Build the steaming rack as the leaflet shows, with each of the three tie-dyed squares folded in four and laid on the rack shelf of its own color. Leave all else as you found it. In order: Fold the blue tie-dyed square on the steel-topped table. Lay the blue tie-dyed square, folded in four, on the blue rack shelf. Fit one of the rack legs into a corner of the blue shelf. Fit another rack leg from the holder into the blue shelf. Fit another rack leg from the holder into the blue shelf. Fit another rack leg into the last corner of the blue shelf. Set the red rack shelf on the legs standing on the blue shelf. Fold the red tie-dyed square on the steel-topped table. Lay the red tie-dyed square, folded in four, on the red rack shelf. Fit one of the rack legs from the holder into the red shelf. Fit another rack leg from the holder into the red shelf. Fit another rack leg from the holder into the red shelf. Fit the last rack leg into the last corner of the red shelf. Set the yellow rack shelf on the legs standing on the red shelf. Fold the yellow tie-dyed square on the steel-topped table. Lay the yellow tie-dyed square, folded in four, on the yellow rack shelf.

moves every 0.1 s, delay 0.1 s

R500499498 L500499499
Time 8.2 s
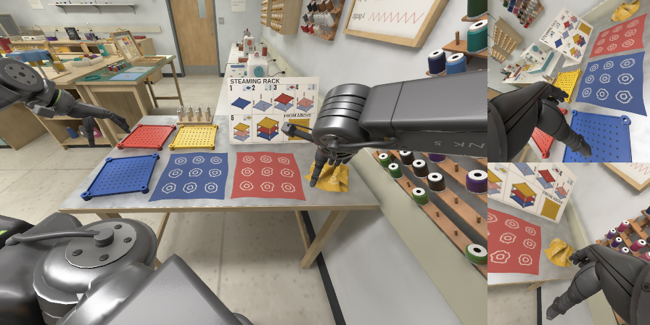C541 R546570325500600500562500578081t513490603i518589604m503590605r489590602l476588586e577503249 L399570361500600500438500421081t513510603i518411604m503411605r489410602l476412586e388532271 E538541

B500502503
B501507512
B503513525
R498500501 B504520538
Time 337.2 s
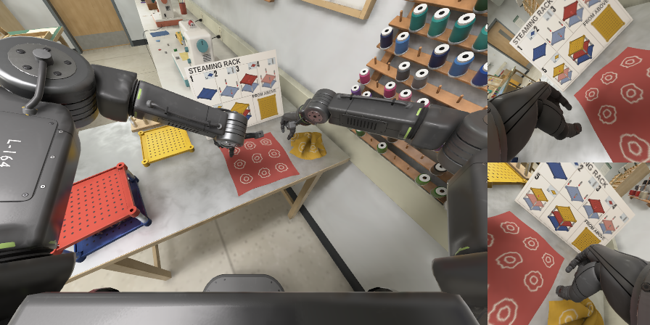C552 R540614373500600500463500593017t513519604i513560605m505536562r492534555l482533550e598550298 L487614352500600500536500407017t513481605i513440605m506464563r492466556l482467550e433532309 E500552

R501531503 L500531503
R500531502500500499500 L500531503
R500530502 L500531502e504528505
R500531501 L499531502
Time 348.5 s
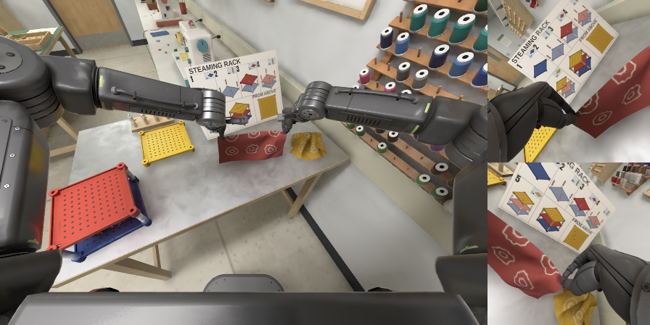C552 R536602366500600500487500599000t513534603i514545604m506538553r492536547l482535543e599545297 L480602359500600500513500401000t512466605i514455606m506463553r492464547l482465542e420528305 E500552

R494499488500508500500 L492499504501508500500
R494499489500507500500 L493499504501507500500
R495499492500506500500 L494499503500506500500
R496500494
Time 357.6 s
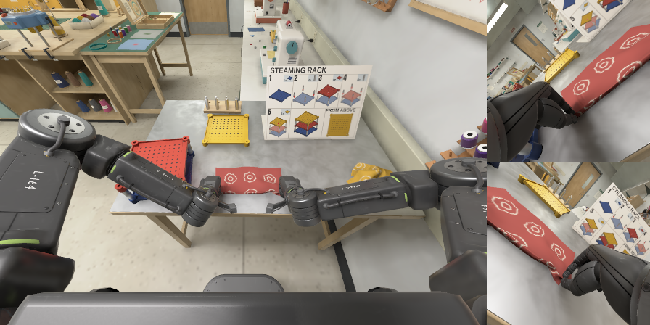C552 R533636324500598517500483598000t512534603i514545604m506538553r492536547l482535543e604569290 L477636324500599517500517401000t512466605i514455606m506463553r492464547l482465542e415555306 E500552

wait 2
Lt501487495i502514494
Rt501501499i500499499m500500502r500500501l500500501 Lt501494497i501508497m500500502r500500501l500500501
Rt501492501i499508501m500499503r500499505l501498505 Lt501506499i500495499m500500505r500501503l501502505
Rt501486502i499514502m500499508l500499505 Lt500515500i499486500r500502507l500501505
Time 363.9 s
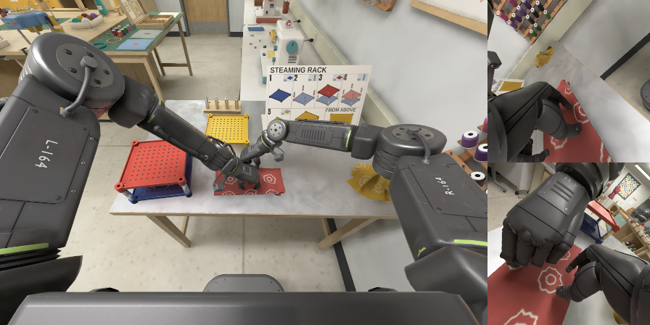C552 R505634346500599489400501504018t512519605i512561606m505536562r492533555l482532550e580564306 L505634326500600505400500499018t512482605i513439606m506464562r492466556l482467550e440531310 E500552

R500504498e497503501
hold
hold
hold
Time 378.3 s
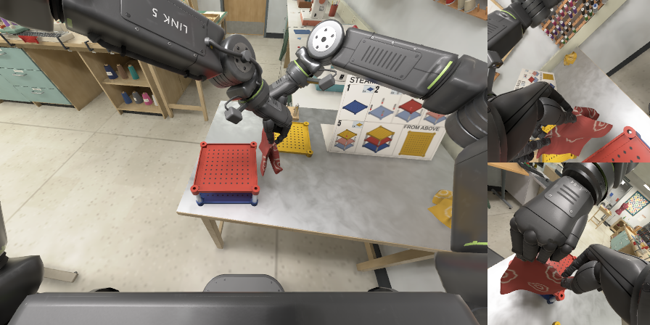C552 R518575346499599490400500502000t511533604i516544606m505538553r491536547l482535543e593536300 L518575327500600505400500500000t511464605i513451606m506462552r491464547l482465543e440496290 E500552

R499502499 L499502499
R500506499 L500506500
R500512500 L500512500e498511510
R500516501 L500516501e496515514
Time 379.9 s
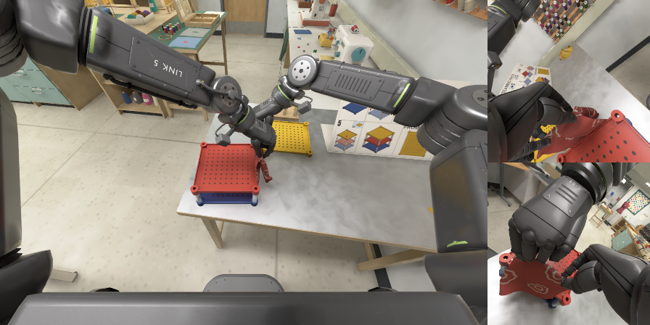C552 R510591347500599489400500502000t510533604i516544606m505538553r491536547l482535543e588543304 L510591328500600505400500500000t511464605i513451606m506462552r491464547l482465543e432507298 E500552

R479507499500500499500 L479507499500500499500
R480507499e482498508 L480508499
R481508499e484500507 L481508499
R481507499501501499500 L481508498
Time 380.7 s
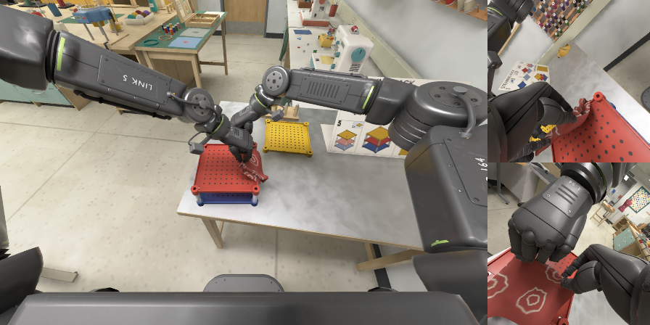C552 R498596347502599490400502502000t511533604i516544606m505538553r491536547l482535543e579544308 L497596328502600505400502500000t511464605i513451606m506462552r491464547l482465543e422511297 E500552

R482508499500500499500 L482508499
R482508499 L482508499500500499500
R482508499501500498500 L482509499500500499500
R482509499 L482509499500500498500
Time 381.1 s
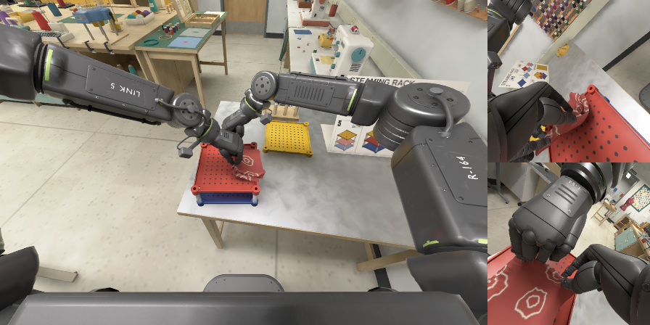C552 R491599347503599489400503502000t510533604i516544606m505538553r491536547l482535543e573546310 L491599328503600505400503500000t511464605i513451606m506462552r491464547l482465543e416513296 E500552

R482509499500500498500 L482509499500500498500
R483510499500500498500e479500504 L482510498500500497500
R483510498500500497500e478501504 L483510498
R483510499e479501503 L483510498500500498500
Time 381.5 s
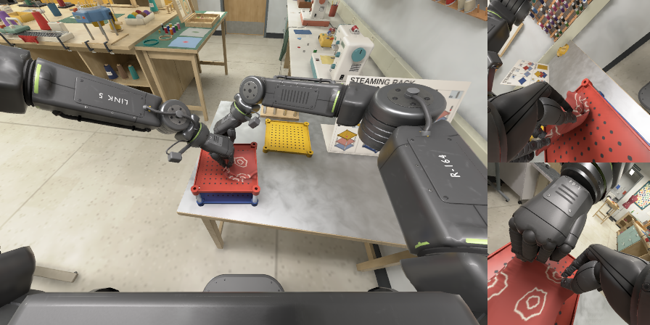C552 R485602347506599489400506502000t511533604i516544606m505538553r491536547l482535543e567546312 L485602328506600505400506500000t511464605i513451606m506462552r491464547l482465543e409517295 E500552

R483509499501500498500e478506504 L483510499500500498500
R483510499501500498500e478505503 L483511499500500497500
R483510499500500497500e478507502 L484510499e480522494
R483510499e477506502 L484510499500500498500e479524493
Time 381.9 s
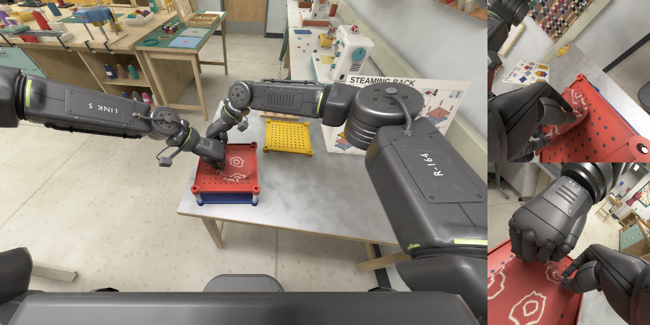C552 R480606347509599489400509502000t511533604i516544606m505538553r491536547l482535543e560547313 L479606328509599505400509500000t511464605i513451606m506462552r491464547l482465543e403523293 E500552

R484510499500500498500e478507501 L484510499500500498500e479526492
R484510498501500498500 L483510499500500498500e480526491
R485510498501500498500 L484510499500500498500
R486509499501500498500 L486509499500500498500
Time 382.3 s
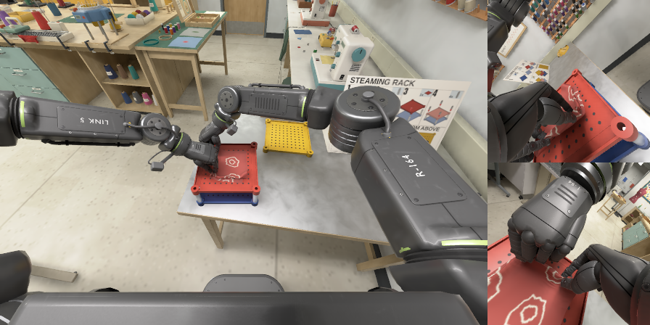C552 R474610347512599489401512502000t511533604i516544606m505538553r491536547l482535543e553549313 L474610328512599505401512500000t511464605i513451606m506462552r491464547l482465543e396531290 E500552

R490506499 L489507499e490517494
R493504499500500499500 L493504499500500499500e492513495
Le495509497
hold
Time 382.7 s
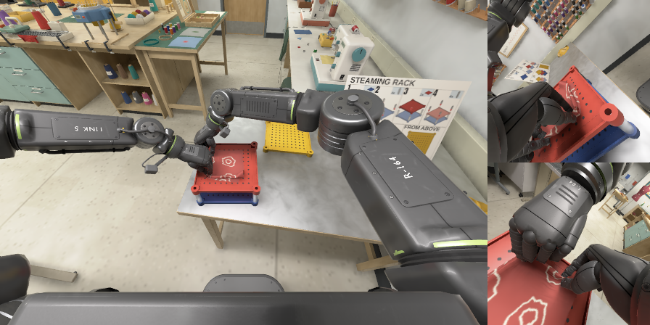C552 R470612347514599489401514502000t511533604i516544606m505538553r491536547l482535543e548550313 L470612328514599505401514500000t511464605i513451606m506462552r491464547l482465543e392536287 E500552

hold
L501500499
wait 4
R502499499 L502499499
hold
hold
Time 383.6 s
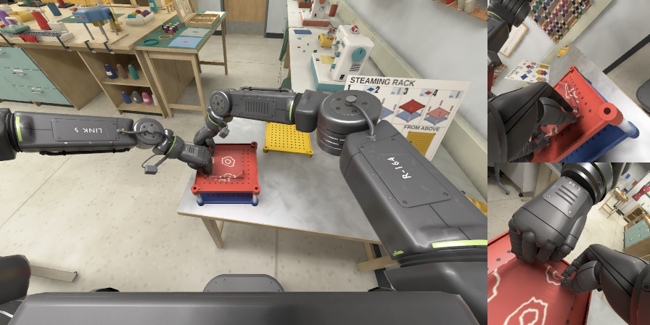C552 R470612347514598489401514502000t511533604i516544606m505538553r491536547l482535543e547551313 L470612329514599505401514500000t511464605i513451606m506462552r491464547l482465543e391537287 E500552

hold
Rt503511496 Lt502487496i502511496
Rt503505498i500494497m500499502r500500501l500500501 Lt502494498i501506498m500500502r500501501l500500501
Rt502494500i498507500m500500505r500498505l501498504 Lt502508499i500496499m499501506r500503503l500501503
Rt502487500i497515499m500499508 Lt501514500i499489500m499500506r500502507l501502504
Rt502485500i497516499m500500507r500499507l500499503 Lt501518499i499488500m500501507l501502505
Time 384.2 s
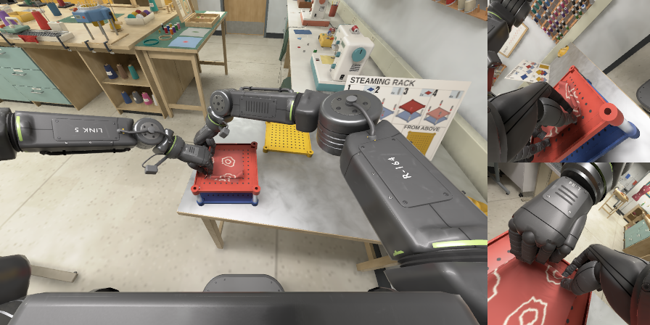C552 R470612347514598489401514502002t512529604i514549606m505537558r492534551l482534546e547551313 L470612329514599505401514500000t513469605i513448605m505463557r492466551l482466546e391537287 E500552

Rl500500501
Rt500495500i499505500l500500501 Lt500507499m500501503r500500502l500501502
Rm500500501l500500501 Lt500502500i500499500m500500502l500500501
Lr500500501l500500501
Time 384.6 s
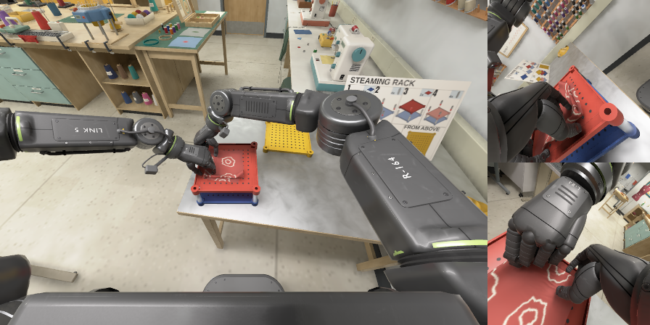C552 R470612347514598489401514502018t513518604i513561605m505537562r492534555l482534548e547551313 L470612329514599505401514500018t513482604i513440605m505464562r492466555l482467549e391537287 E500552

Rl500500501
Rl500500501
hold
Rl500500501 L501499498
R501495499 L500495498
R500490499 L500490499e496501496
R500480499 L499481499e494499493
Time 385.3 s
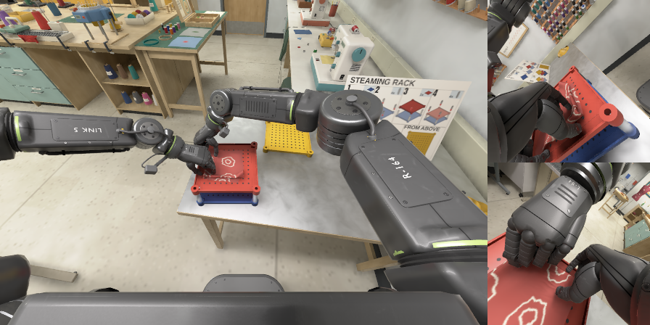C552 R470612347514598489401514502018t513518604i513561605m505537562r492534555l481534549e547550313 L470612328514599505401514500018t513482605i513440605m506464562r492466555l482467550e391537287 E500552

R499473499 L499474498500499500500e493497491
R501473499501502501500 L497471498500496500500e491495488
R504477498501504501500 L493472498499492500500e489496485
R511483496502507502500 L485474498498487501500e485499479
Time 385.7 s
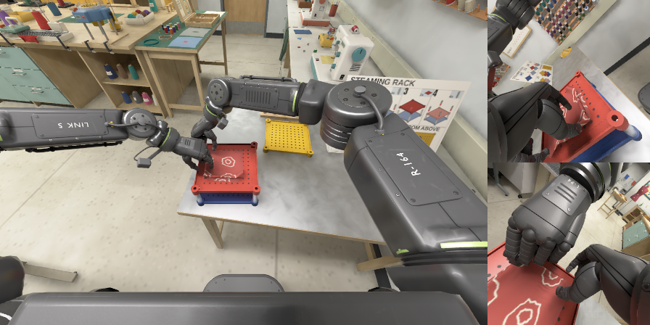C552 R470604348513599490401513503018t513518604i513561605m505537562r492534555l481534549e548546313 L469603328514599505401514498018t513482605i513440605m506464563r492466555l482467550e389536283 E500552

R517487494502508502500 L476477499498484501500e481500472
R522490492503509503500 L468480500497481501500e479506468
R523492490503510503500 L464484501497480501500e480507467
R522495489503510503500 L465488503497480501500e484506471
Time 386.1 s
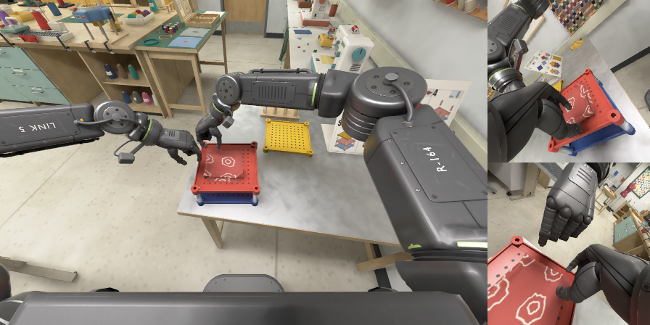C552 R475599346510599492401511513018t513518604i513561605m505537562r492534555l481534549e556541312 L460596328512599505403513478018t513482605i513439605m506464563r492466555l482467550e382536274 E500552

R519497488502510503500 L468493505498480501500e488505476
R515498488502510503500 L473496507498480501500e490506480
R512499488502510502500 L476498509499480501500e492508484
R509499487502510501500 L477499510499480501500
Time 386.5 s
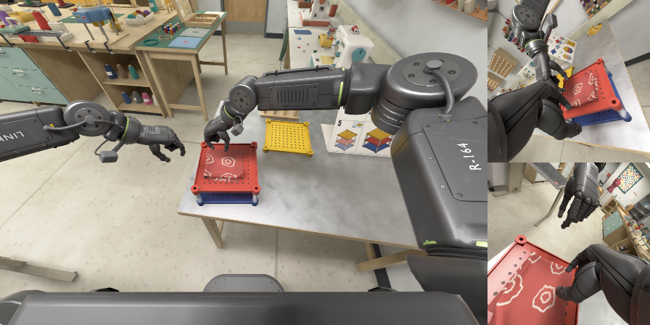C552 R481599343505600494403507525018t513518604i513561605m505537562r492534555l481534549e566536311 L449594331510599505411511456018t513482605i513439605m506464563r492466555l482467550e377538265 E500552

R508499487502510501500 L478499510500480501500
R507500487502510501500 L479499510500480501500e498499492
R507500487501510501500 L482499510500482501500e502481496
R507499487501509501500 L485499508500486501500e504474498
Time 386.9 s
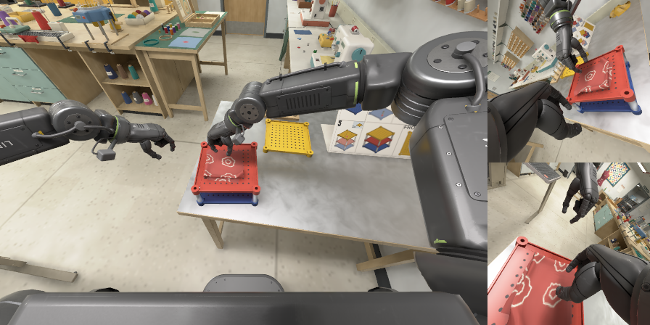C552 R484599338503600496408504538018t513518604i513561605m505537562r492534555l481534549e570528308 L441594335508599506426510434018t513482605i513439605m506464563r492466555l482467550e375539260 E500552

R506499487501509501500e498478493 Le504478499
R505499490501507501500 L495499501500496501500
hold
hold
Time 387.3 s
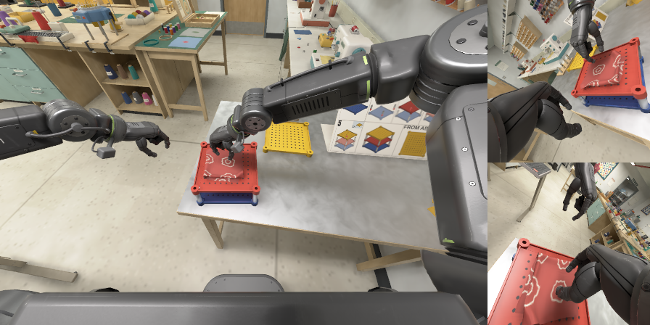C552 R485599335502600497411503546018t513518604i513561605m505537562r492534555l481534549e569522306 L438594336507599507431510429018t513482605i513439605m506464563r492466555l482467550e376534259 E500552

L501499499500500500500
hold
hold
hold
L503497500501501499500
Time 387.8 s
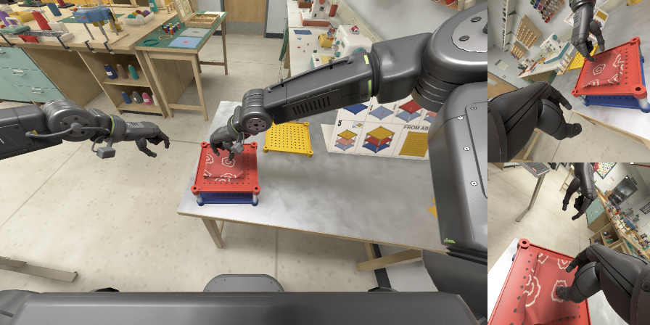C552 R485599335502600497412503546018t513518604i513561605m505537562r492534555l481534549e569521306 L438594336507600507431510428018t513482605i513439605m506464563r492466555l482467550e376534259 E500552

L508494502502502496500
L514490504504504492500
L520484507507505488500e502499505
L524477512510505485500e502499506
